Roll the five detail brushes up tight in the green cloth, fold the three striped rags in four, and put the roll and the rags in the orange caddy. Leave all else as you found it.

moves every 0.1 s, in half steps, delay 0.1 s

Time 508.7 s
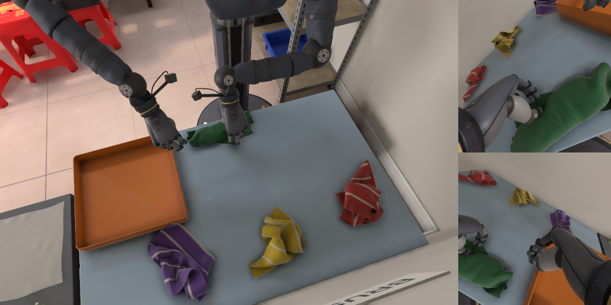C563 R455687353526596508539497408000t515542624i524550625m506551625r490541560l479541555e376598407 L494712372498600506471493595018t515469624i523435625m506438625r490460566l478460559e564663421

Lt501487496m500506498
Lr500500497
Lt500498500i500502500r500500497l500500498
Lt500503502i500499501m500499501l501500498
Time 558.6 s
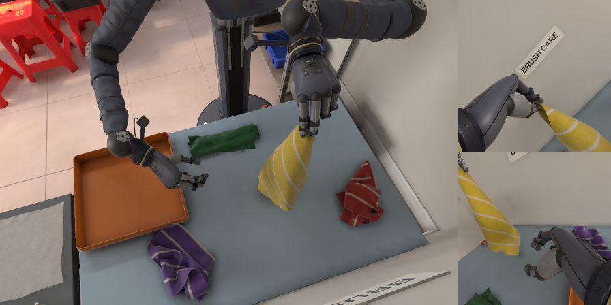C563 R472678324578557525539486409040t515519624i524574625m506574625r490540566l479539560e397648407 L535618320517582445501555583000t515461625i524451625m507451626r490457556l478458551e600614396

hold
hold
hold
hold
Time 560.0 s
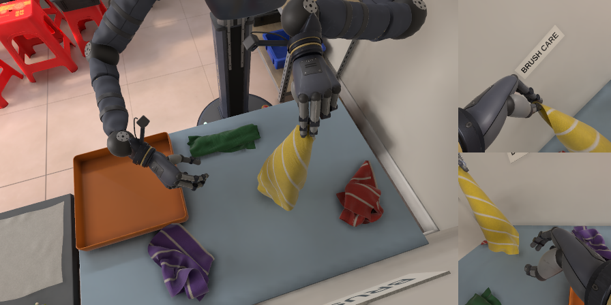C563 R472678324578557525539486409040t515519624i524574625m506574625r490540566l479539560e397648407 L535618320517582445501555583000t515461625i524451625m507451626r490457556l478458551e600614396

L505500505503492497500
L509500506503490495500
L513500507506486493500
L516500510508482494500
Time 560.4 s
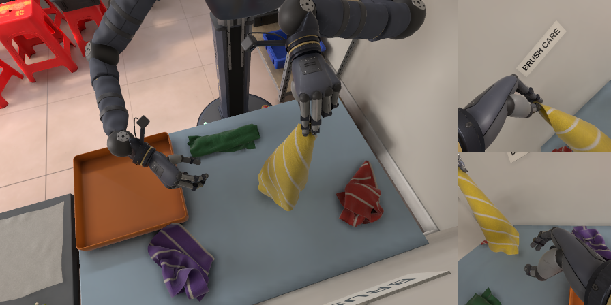C563 R472678324578557525539486409040t515519624i524574625m506574625r490540566l479539560e397648407 L536617321522582448498554584000t515461625i524451625m507451626r490457556l478458551e598613395

L518500512508480492500e484482488
L520500513509478490500
L522500511509476488500
L522502513511474488500
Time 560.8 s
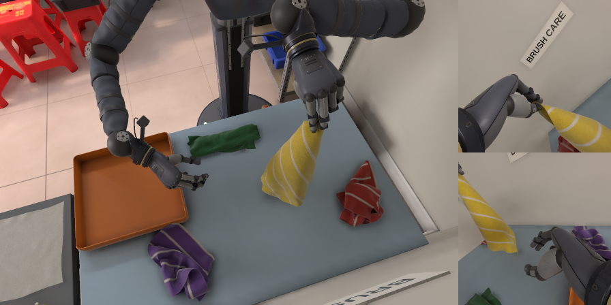C563 R472678324578557525539486409040t515519624i524574625m506574625r490540566l479539560e397648407 L540618324534583457489549586000t515461625i524451625m507451626r490457556l478458551e595610393

L522500513511474488500
L520500513511476488500e480470487
L520502513511476488500e493416488
Re500500502 L522502513509474488500e494376492
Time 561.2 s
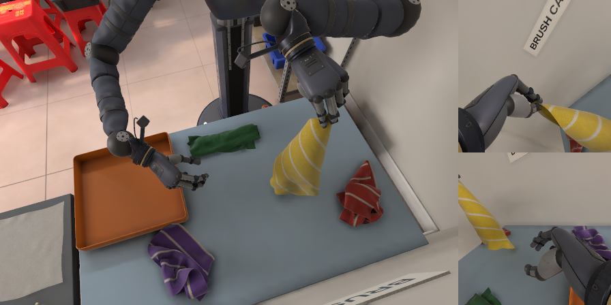C563 R472678324578557525539486409040t515519624i524574625m506574625r490540566l479539560e397648407 L546618327548583471477544587000t515461625i525451625m507451626r490457556l478458551e591606391

L526500512509474488500e486376499
L526500512511474488500e475398502
L526500512511474488500e467418503
L524500514510474490500e463436502
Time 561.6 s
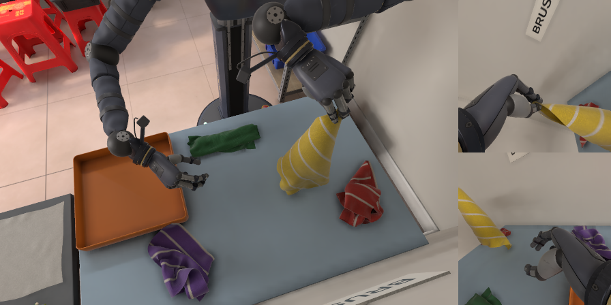C563 R472678324578557525539486409040t515519624i524574625m506574625r490540566l479539560e396648407 L551618330560579487464541584000t515461625i525450626m507451626r490457556l478458551e587581390

L524502514510476490500e464446504
R502500500 L522502511510478490500e462456504
L519500508508480492500e465468502
L517500508508482492500e471476501
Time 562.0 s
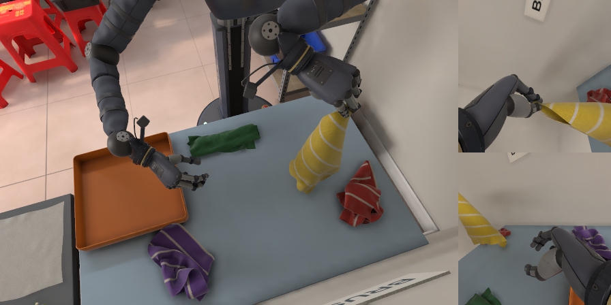C563 R472678324578557525539486409040t515519624i524574625m506574625r490540566l479539560e397648407 L557619334567574504452538579000t515461625i525450626m507451626r490457556l478458551e579569390

L515502507508484494500e475484500
L511502507505488495500e481488502
L507500504503494497500e487492501
L503500503500496498500e494496501
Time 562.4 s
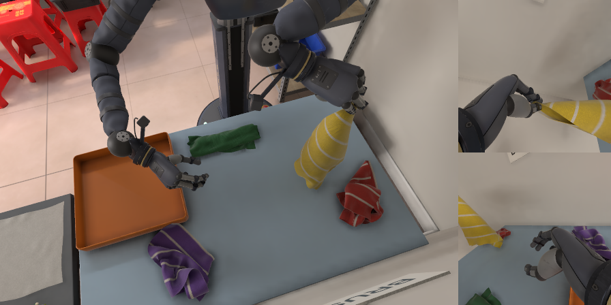C563 R473678324578557525539486409040t515519624i524574625m506574625r490540566l479539560e397648407 L560619336570570516445537575000t515461625i525450626m507451626r490457556l478458551e574565391

hold
hold
hold
hold
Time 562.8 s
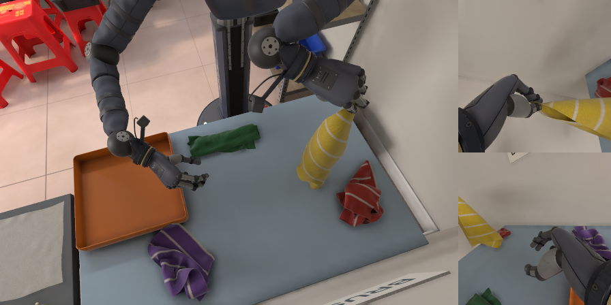C563 R472678324578557525539486409040t515519624i524574625m506574625r490540566l479539560e397648407 L561619336570569518444538574000t515461625i525450626m507451626r490457556l478458551e573565391

hold
hold
hold
hold
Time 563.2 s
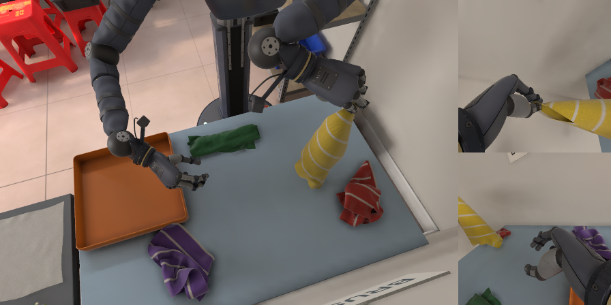C563 R472678324578557525539486409040t515519624i524574625m506574625r490540566l479539560e397648407 L561619336570569518444538574000t515461625i525450626m507451626r490457556l478458551e573565391

hold
hold
hold
Re493490496
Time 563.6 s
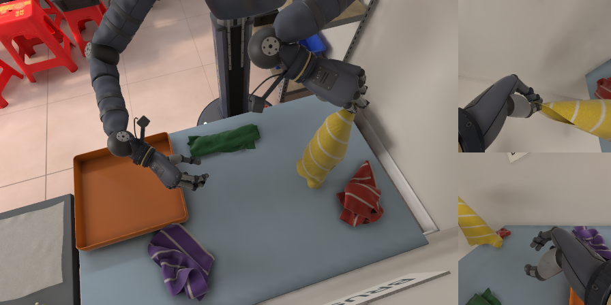C563 R473678324578557525539486409040t515519624i524574625m506574625r490540566l479539560e397648407 L561619336570569518444538574000t515461625i525450626m507451626r490457556l478458551e573565391

Re482476490
Re478466487
Re479464485
Rt500502500i500497500m500498500e483468486
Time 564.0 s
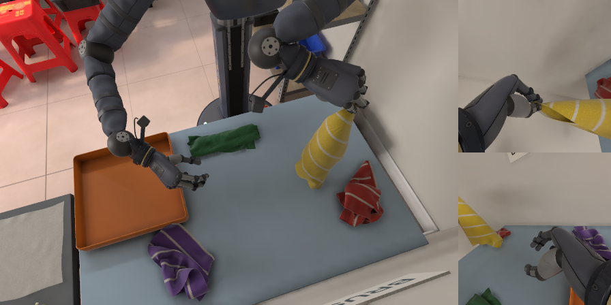C563 R473678324578557525539486409040t515519624i524574625m506574625r490540566l479539560e394644406 L561619336570569518444538574000t515461625i525450626m507451626r490457556l478458551e573565391

R503496503500502498500t500505500i500498500r500500499l500500499
R511492507503506497500t500502500i500498500l501500500
R520488513503510495500t500505500i500498500m500498500l500500499
R525482518504514493500t500499500i500499500m500499500l500500501
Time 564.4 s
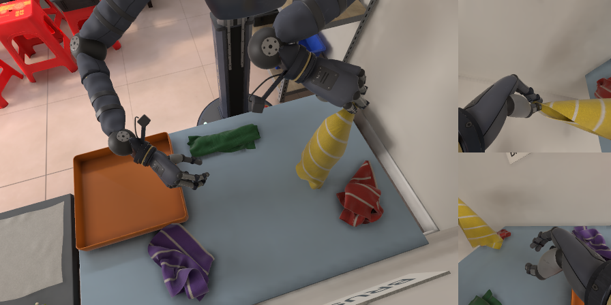C563 R474677325580556524537486408035t515523624i524572625m506572625r490540566l479539559e391639404 L561619336570569518444538574000t515461625i525450626m507451626r490457556l478458551e573565391

R534474522505518489500l500500501
R544468524505522487500r500500501l500500501
R551466528506526485500
R556464533506528483500l500500499
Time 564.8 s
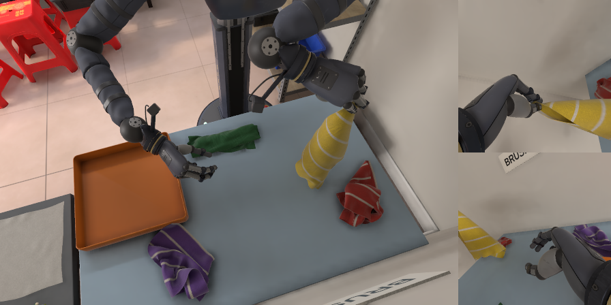C563 R481672329586549514524487404034t515522624i524571625m506571625r490540566l479539560e388637408 L560619336570569518444538574000t515461625i525450626m507451626r490457556l478458551e573565391

R554462533506526483500
R549462528506524485500e489438450
R548464525506526485500e504466458
R552468531508528483500e515500471
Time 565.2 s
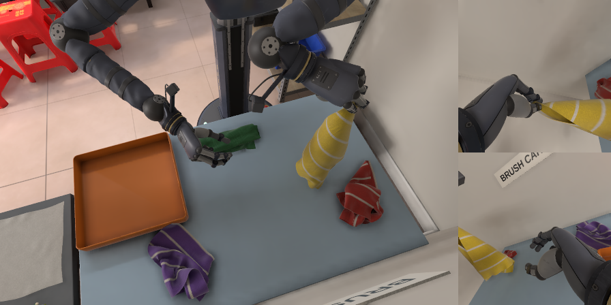C563 R493663335593538499503489401035t515522624i524571625m506571625r490540566l478539559e385626402 L561619336570569518444538574000t515461625i525450626m507451626r490457556l478458551e573565391

R556464533506530483500
R558462532506530485500
R561462528504530484500
R564464523502530484500
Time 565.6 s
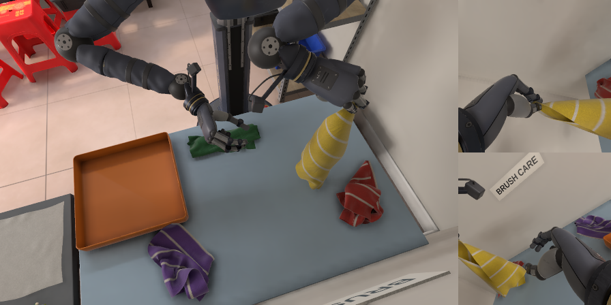C563 R505655341594527480480495402035t515522624i524571625m506571625r490540566l478539559e390631396 L560619336570569518444538574000t515461625i525450626m507451626r490457556l478458551e573565391

R567466520499530485500
R568466516497532487500
R570466510495534487500
R572468508494534488500
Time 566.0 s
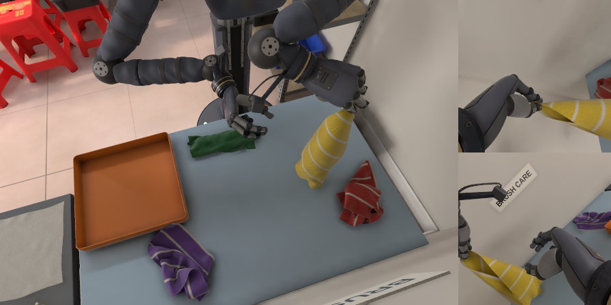C563 R519647344590516459458499409035t515522624i524571625m506571625r490540566l478539559e409650393 L560619336570569518444538574000t515461625i525450626m507451626r490457556l478458551e573565391

R572468506494532490500
R570468506492530490500
R562472506494528490500e626530506
R554476506496524491500e608516504
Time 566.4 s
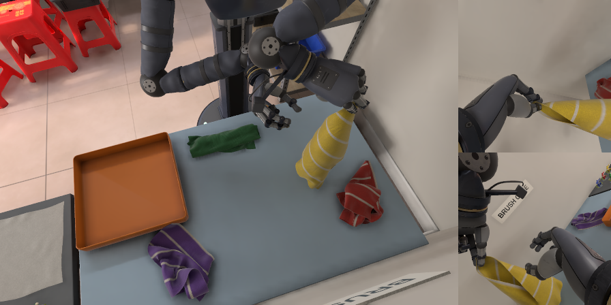C563 R534639345578507438437499422035t515522624i524571625m506571625r490540566l478539559e439665394 L561619336570569518444538574000t515461625i525450626m507451626r490457556l478458551e573565391

R544480504496520493500 L500498500
R533486501497514495500
R520490503497508497500
R508494502499504498500
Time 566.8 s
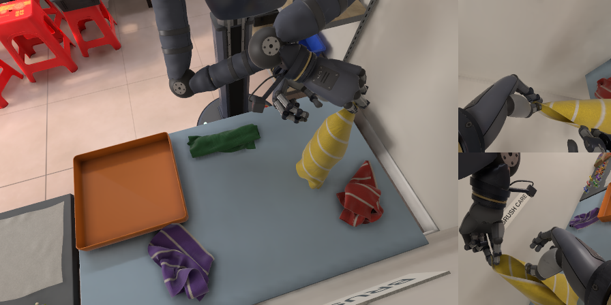C563 R543635345568502426426500432035t515522624i524571625m506571625r490540566l478539559e458667395 L561619336570569518444538574000t515461625i525450626m507451626r490457556l478458551e573565391

R502498500
hold
hold
R503500497
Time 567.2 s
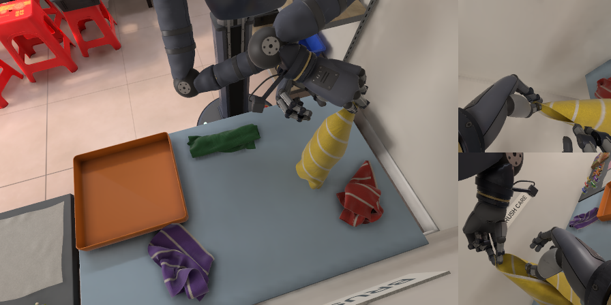C563 R544634345566500425425500434035t515522624i524571625m506571625r490540566l478539559e460667396 L561619336570569518444538574000t515461625i525450626m507451626r490457556l478458551e573565391

R506500493
R510500490
R514500485
R517500479
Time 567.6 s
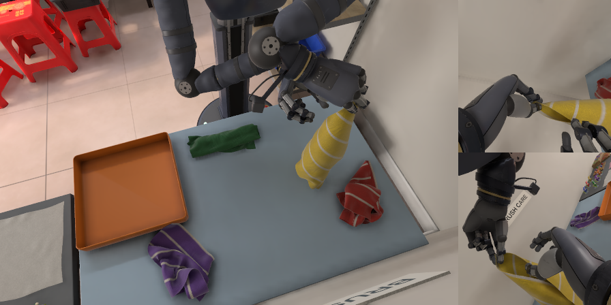C563 R546634344566500425425500434035t515522624i524571625m506571625r490540566l478539559e461667395 L561619336570569518444538574000t515461625i525450626m507451626r490457556l478458551e573565391

R519500478
R521500478
R519500478
R519500480e515488487
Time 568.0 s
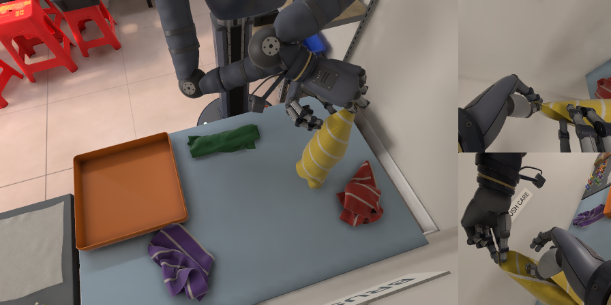C563 R550634339566500425425500434035t515522624i524571625m506571625r490540566l478539559e465666394 L561619336570569518444538574000t515461625i525450626m507451626r490457556l478458551e573565391

R516500483498500500500
R511504488
R506508493
R500514498500498500500
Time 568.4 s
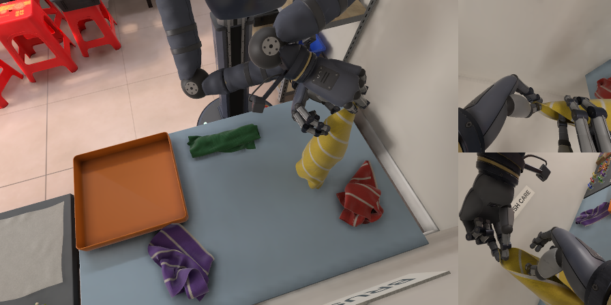C563 R554635335566500425425500434035t515522624i524571625m506571625r490540566l478539559e467664392 L561619336570569518444538574000t515461625i525450626m507451626r490457556l478458551e573564391

R498522500
R498528501500496500500
R498530501
R498532501500496500500
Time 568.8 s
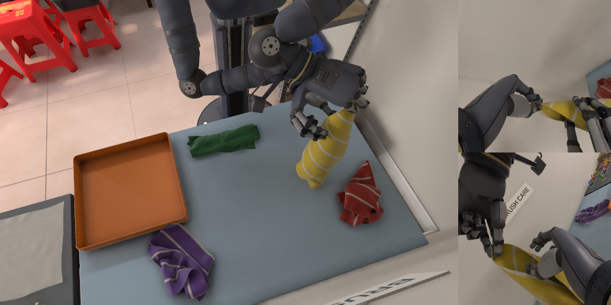C563 R553640335568499426426500432035t515522624i524571625m506571625r490540566l478539559e465665393 L561619336570569518444538574000t515461625i525450626m507451626r490457556l478458551e573564391

R500532502500496500500t500497500i500503500m500503500
R498532501500496500500e485504501
R498532501500496500500t500498500e484502498
R498530501500496500500
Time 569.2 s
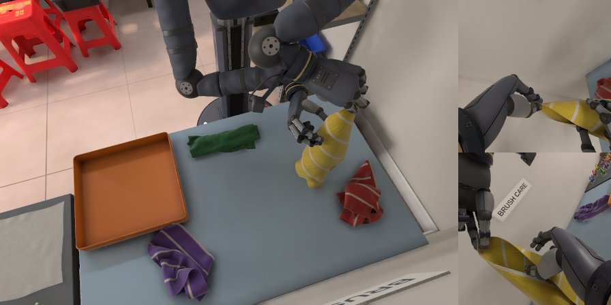C563 R553647335570499428428500430039t515520624i524574625m506574625r490540566l478539559e462666394 L561619336570569518444538574000t515461625i525450626m507451626r490457556l478458551e573565391

R497532503501496502500
R497532503501494502500
R497532503500494500500
R495532503500494498500
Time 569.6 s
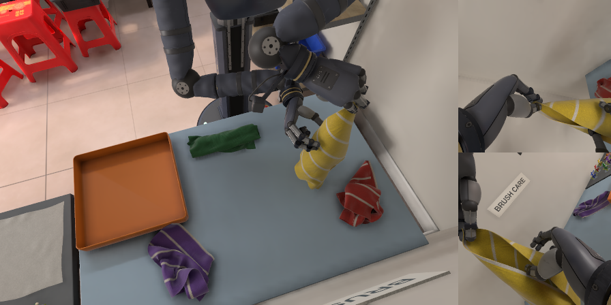C563 R553654336572500431431500428040t515519624i524574625m506574625r490540566l478539559e459667395 L561619336570569518444538574000t515461625i525450626m507451626r490457556l478458551e573565391

R495532503500494500500
R495530503500494500500
R497530503500494500500
R497532503e488500497
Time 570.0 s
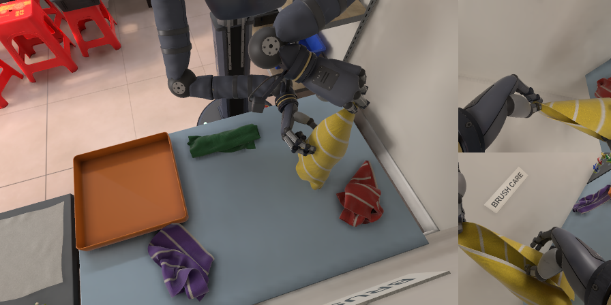C563 R552661337575500434434500425040t515519624i524574625m506574625r490540566l478539559e456668396 L561619336570569518444538574000t515461625i525450626m507451626r490457556l478458551e573565391

R497532503500496500500
R495530503500494500500
R497532503500494500500
R497530503500494500500
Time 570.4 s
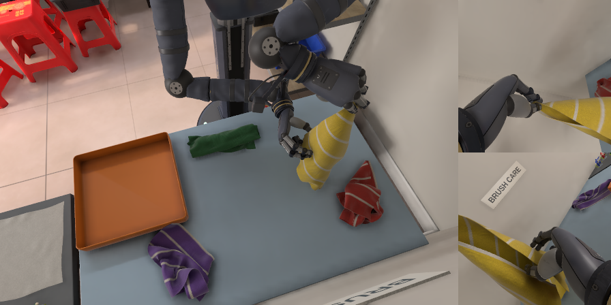C563 R551668338578500437437500422040t515519624i524574625m506574625r490540566l478539559e453668396 L561619336570569518444538574000t515461625i525450626m507451626r490457556l478458551e573565391

R497528503500494500500
R498522501
R498516501500498500500
R500510502
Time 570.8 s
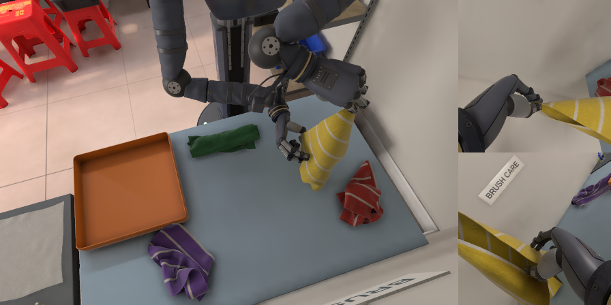C563 R551673338580499440440500420040t515519624i524574625m506574625r490540566l478539559e451668397 L561619336570569518444538574000t515461625i525450626m507451626r490457556l478458551e573565391

hold
hold
hold
hold
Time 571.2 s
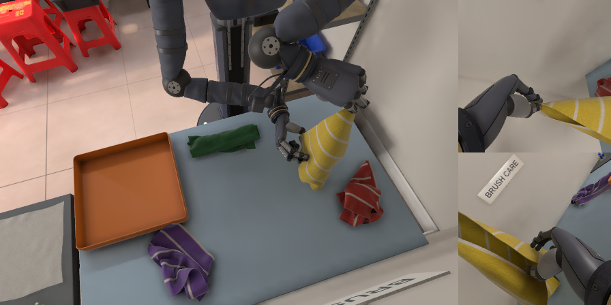C563 R551674338580500440440500420040t515519624i524574625m506574625r490540566l478539559e451668397 L561619336570569518444538574000t515461625i525450626m507451626r490457556l478458551e573565391

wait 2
R498502501t500504500i500497500m500497500
R497502503t500505500i500495500m500496500
R494506509500502500500t500505500m500496500
R493508513500504500500t500504500i500495500m500496500
R491510514500506500500t500504500i500495500m500496500
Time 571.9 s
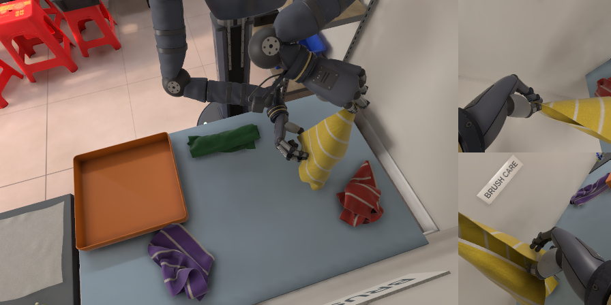C563 R550675339579500439439500421031t515524624i524570625m506570625r490540566l478539559e451669398 L561619336570569518444538574000t515461625i525450626m507451626r490457556l478458551e573565391

R490510516500508500500m500496500
R490512516500508500500t500503500i500498500m500499500r500500499
R488512516500506502500t501509498i499496499m500496499r500500498l500500498
R489512514500506502500t501515496i499493498m500493498r500500497l501500497e499502506
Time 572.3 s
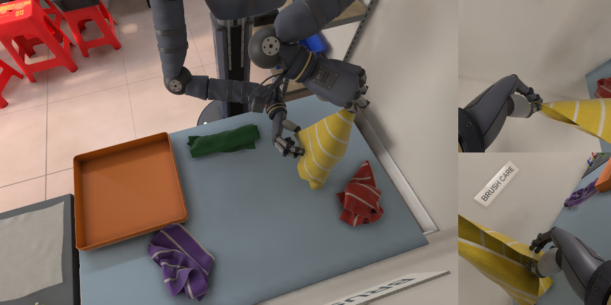C563 R548678343576500435435500424023t515528624i524565625m506567625r490540566l478539559e451670401 L561619336570569518444538574000t515461625i525450626m507451626r490457556l478458551e573565391

R491510512500506500500t501514496i499493498r500500497
R494506509t499494502i501503501m500502501r500500502l500500502
Rr500500502l500500502
hold
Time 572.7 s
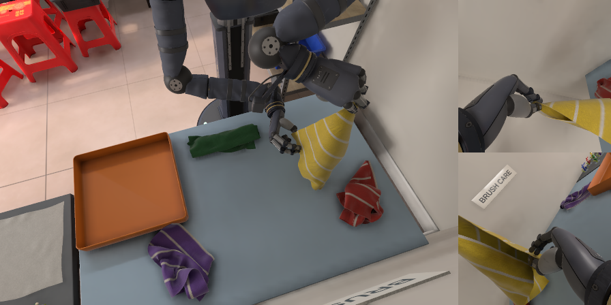C563 R546679345574500433433500426011t516536623i523562625m506563624r490540565l479539558e451671403 L561619336570569518444538574000t515461625i525450626m507451626r490457556l478458551e573565391

Rl500500501
hold
hold
hold
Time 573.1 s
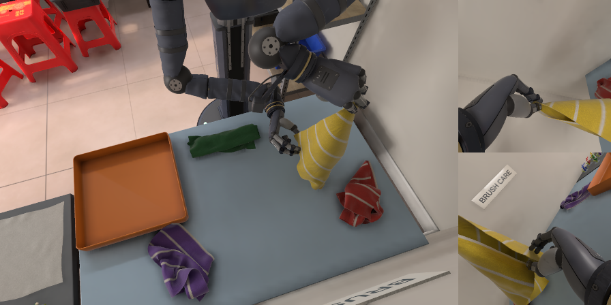C563 R546679345574500433433500426022t515529625i524565625m506566625r490540566l479539559e451671403 L561619336570569518444538574000t515461625i525450626m507451626r490457556l478458551e573565391

hold
hold
hold
hold
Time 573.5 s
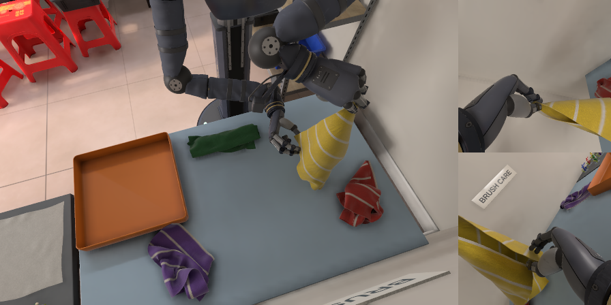C563 R546679345574500433433500426022t515529625i524565625m506566625r490540566l478539559e451671403 L561619336570569518444538574000t515461625i525450626m507451626r490457556l478458551e573565391

hold
R499500504t500501500i500499500m500499500
R497500505
R495502511
R495502513
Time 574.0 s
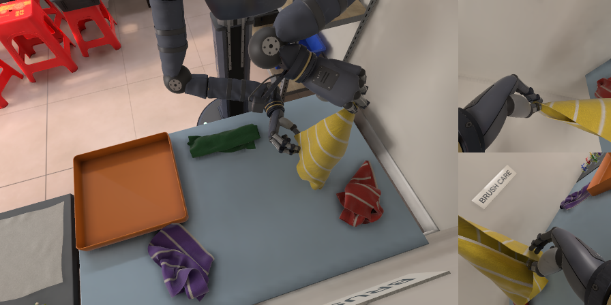C563 R545679346574500433433500426020t515529625i524564625m506565625r490540566l478539559e450671403 L561619336570569518444538574000t515461625i525450626m507451626r490457556l478458551e573565391

R494502515500502500500
R494500515
R497500512
hold
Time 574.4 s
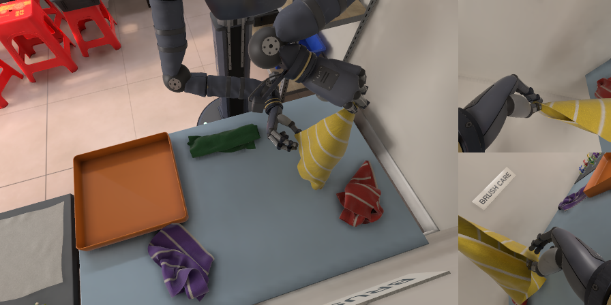C563 R544680349574500432432500426020t515529625i524564625m506565625r490540566l478539559e449672405 L561619336570569518444538574000t515461625i525450626m507451626r490457556l478458551e573565391

R500500502
hold
hold
hold
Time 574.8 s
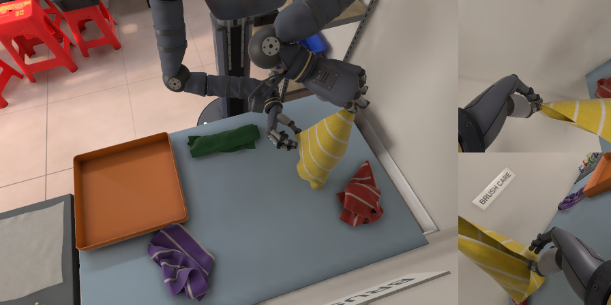C563 R544680349574500432432500426020t515529625i524564625m506565625r490540566l478539559e449672405 L561619336570569518444538574000t515461625i525450626m507451626r490457556l478458551e573565391

hold
Rt500506500i500495500m500496500
hold
Rt500506500i500495500m500496500
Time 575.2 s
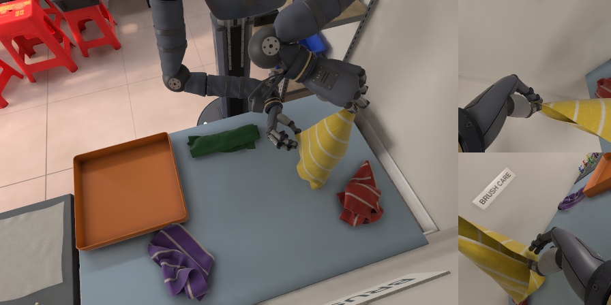C563 R544680349574500432432500426015t515532625i524562626m506563625r490540566l478539559e449672405 L561619336570569518444538574000t515461625i525450626m507451626r490457556l478458551e573565391

Rt500506500i500494500m500496500
Rt500505500i500495500m500496500
Rt500505500i500494500m500495501
Rt500506500i500494500m500495500
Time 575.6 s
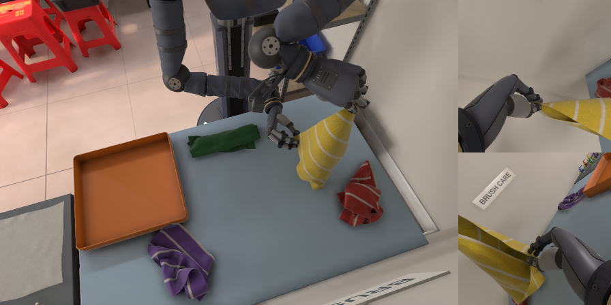C563 R544680349574500432432500426003t515539625i524555626m506558625r490540566l478539559e449672405 L561619336570569518444538574000t515461625i525450626m507451626r490457556l478458551e573565391

Rt500506500i500494500m500495500
Rt500506499i499493498m500494499
Rt500507499m500494500
Rt500503499m500493499
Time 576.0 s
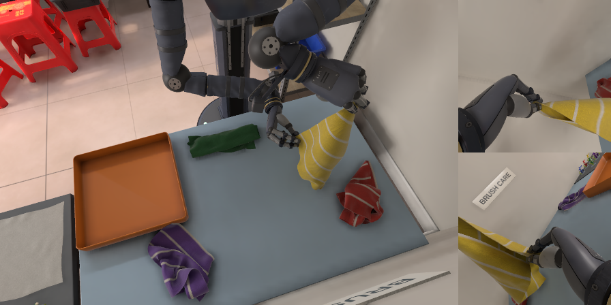C563 R544680349574500432432500426000t514540626i525551626m507554626r490540566l478539559e449672405 L561619336570569518444538574000t515461625i525450626m507451626r490457556l478458551e573565391

Rt501505498i499498499m500497498
Rt501514496i498494498m499493496r500501499l500500499
Rt502520494i497492497m499491495r500500497l501500497
Rt502522493i497490496m499489495
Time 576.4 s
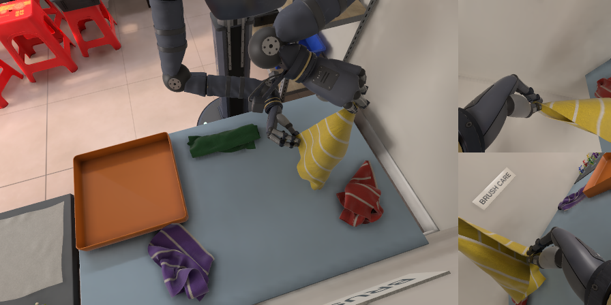C563 R544680349574500432432500426000t514540626i525550626m507553626r490540565l478539559e449672405 L561619336570569518444538574000t515461625i525450626m507451626r490457556l478458551e573565391

Rr500500497
Rr500500497l501501497
hold
Rr500500497
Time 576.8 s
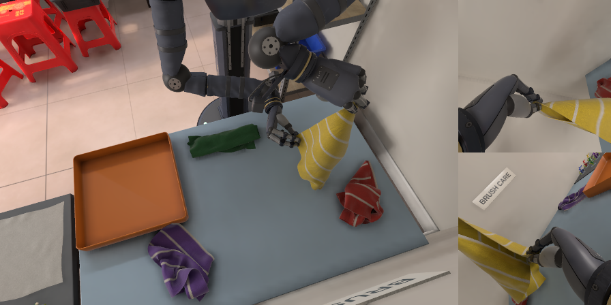C563 R544680349574500432432500426000t514541626i526549625m509553627r491540561l479539555e449672405 L561619336570569518444538574000t515461625i525450626m507451626r490457556l478458551e573565391

Rr500500497l500500498
Rl500500498
Rr499501498l500500498
Rl500501498
R498500500
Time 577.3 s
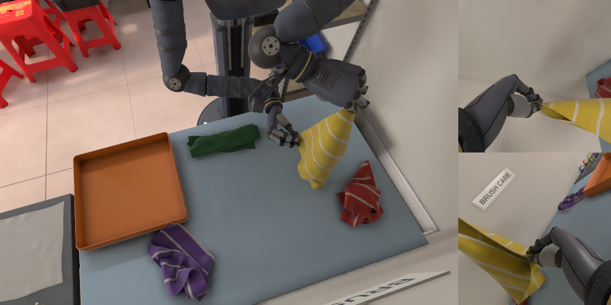C563 R544680349574500432432500426000t514541626i526549625m509553627r490540558l479540552e449672405 L561619336570569518444538574000t515461625i525450626m507451626r490457556l478458551e573565391

R496500499500498500500r500501499l500501499
R490498498500494500500r500501499 L498500501500502502500
R483494494501488502500l500501499 L495502503497504505500
R475492492501484504500r500502499 L495502505496504507500
